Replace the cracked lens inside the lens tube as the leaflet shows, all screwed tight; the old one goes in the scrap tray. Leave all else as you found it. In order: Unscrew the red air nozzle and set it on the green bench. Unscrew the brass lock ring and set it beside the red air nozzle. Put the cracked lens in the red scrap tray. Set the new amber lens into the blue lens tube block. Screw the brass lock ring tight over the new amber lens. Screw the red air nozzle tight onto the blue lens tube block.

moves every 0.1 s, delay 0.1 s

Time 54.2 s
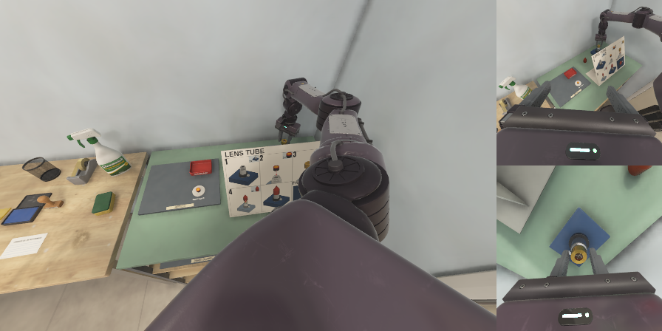C551 R546654411500600500421500562040e558564341 L398538278543557570582508443110e386538166 E450551

hold
hold
hold
hold
R500499498
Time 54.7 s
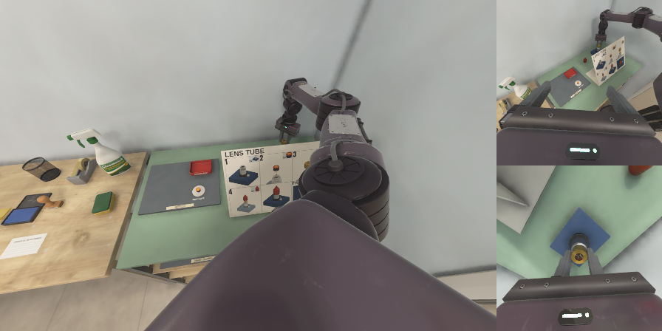C551 R546654411500600500421500562029e557564341 L398538278543557570582508443110e386538166 E450551

R500499498501488500500
R500499498501466500500
R500499498500451500500
R500499498500447500500e495496504
R500499498500446500500
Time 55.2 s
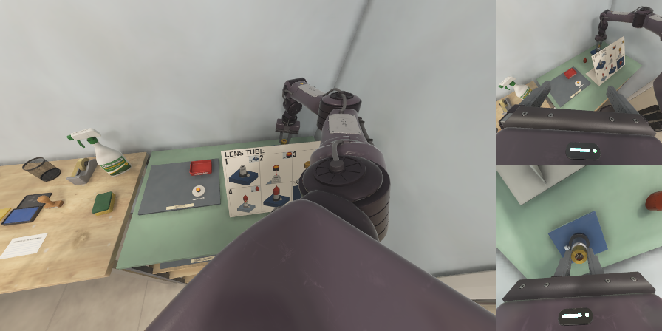C551 R546654411500600500401500511029e558563341 L398538278543557570582508443110e386538166 E450551

R500499498500446500500
R500499498500446500500
R500499498500446500500
R500499498500446500500
R500499498500446500500
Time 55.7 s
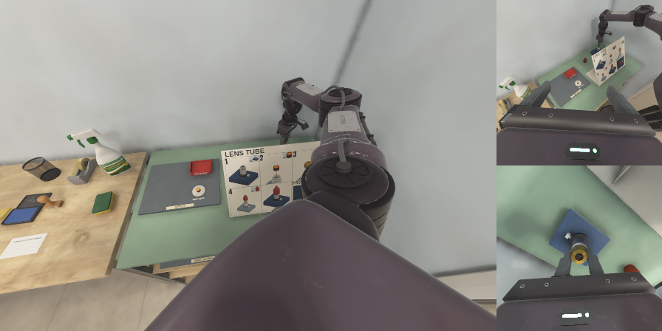C551 R546653411500600500441500420029e558561341 L398538278543557570582508443110e386538166 E450551

R500499498500446500500
R500498498500446500500
R500498498500447500500
R500498498500447500500
R500498498500446500500e496496502
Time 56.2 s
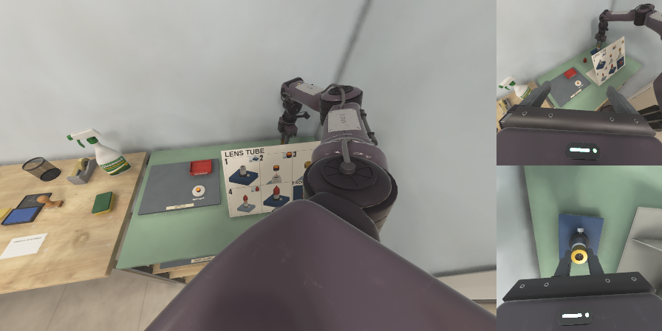C551 R546653411500600500539500408029e558560341 L398538278543557570582508443110e386537166 E450551

R500498498500446500500
R500498498500446500500
R500498498500446500500
R500498498500446500500
R500498498500447500500
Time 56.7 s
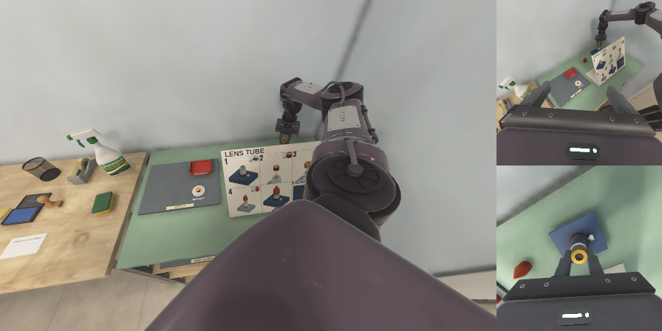C551 R546653410500600500599500487029e558558341 L398538278543557570582508443110e386537166 E450551

R500498498500446500500e495495502
R500498498500446500500
R500498498500446500500
R500498498500446500500
R500498498500459500500
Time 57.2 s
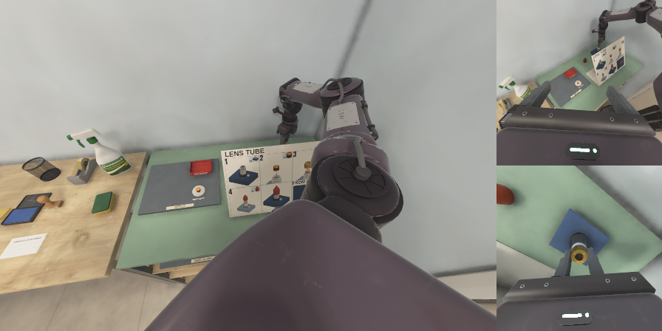C551 R546653410500600500561500579029e557555342 L398538278543557570582508443110e386537166 E450551

R500498498500481500500
hold
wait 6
R500498498500500500510
hold
hold
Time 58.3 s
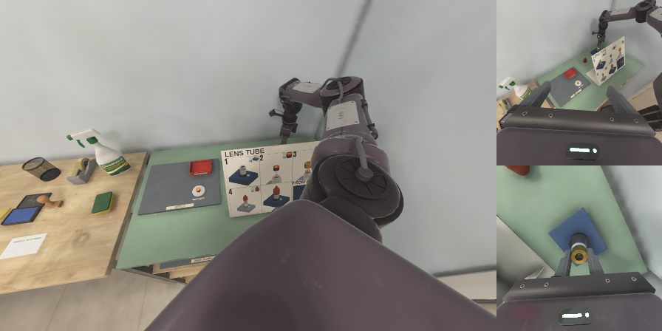C551 R547653410500600500538500593029e557555342 L398538278543557570582508443110e386537166 E450551

hold
hold
hold
R500499498501512500500
R500498498501534500500
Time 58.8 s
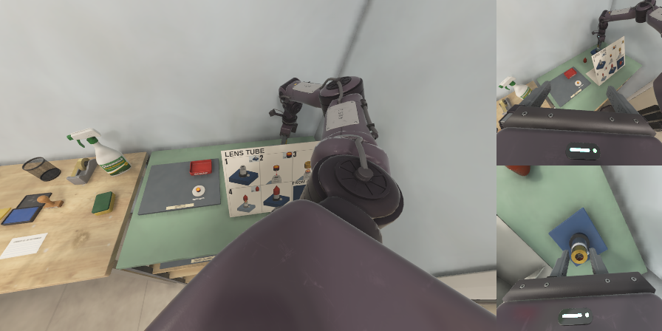C551 R546653411500600500540500592039e557555342 L398538278543557570582508443110e387537166 E450551

R501498497500549500500
R501499498500554500500
R500499498500554500500
R500499498500554500500
R500499498500554500500
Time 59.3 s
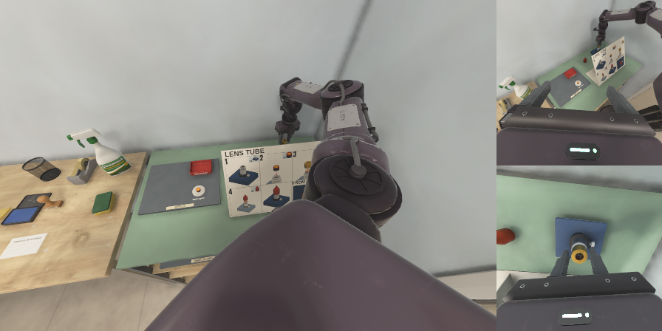C551 R546653410500600500598500521039e558557341 L398538278543557570582508443110e386537166 E450551

R500498498500554500500e495501502
R500498498500553500500
R500498499501553500500
R501499498500554500500
R501499498500554500500
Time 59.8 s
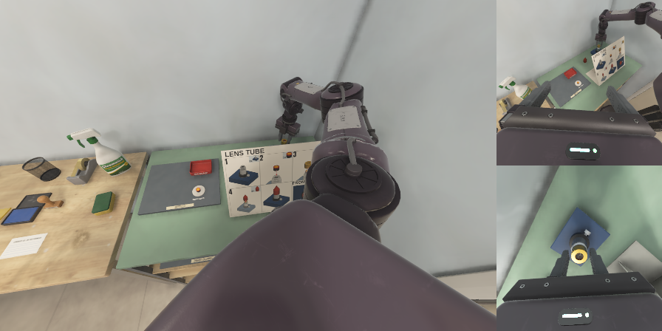C551 R547653411500600500568500427039e558558341 L398538278543557570582508443110e387538166 E450551

R500499498500554500500
R500499498500554500500
R500499497500553500500
R500499497500554500500
R500498498500554500500
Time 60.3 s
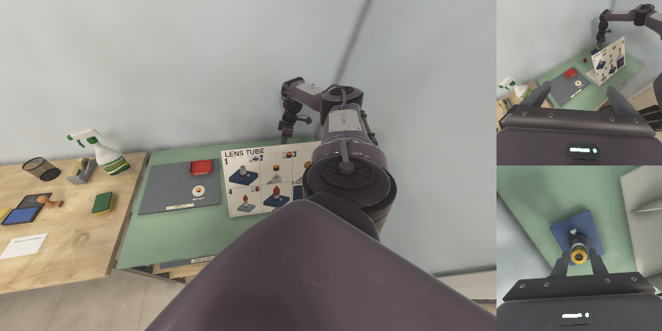C551 R547653410500600500471500404039e558560341 L398538278543557570582507443110e386538166 E450551

R500498498500554500500
R499499498500554500500
R500499498500553500500e496501502
R500499498500553500500
R500498498500554500500
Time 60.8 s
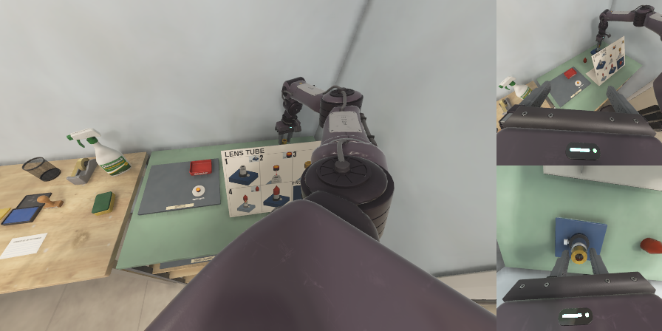C551 R546653410500600500403500476039e558561341 L398538278543557570582508443110e386537166 E450551

R500499497500554500500
R500499498500553500500
R500499498500541500500
R500499498500519500500
hold
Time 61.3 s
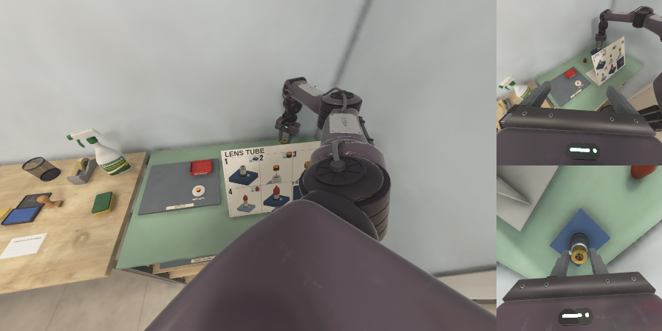C551 R546653410500600500420500561039e558563341 L398538278543557570582508443110e386537166 E450551

hold
R500498498501500500500
hold
hold
hold
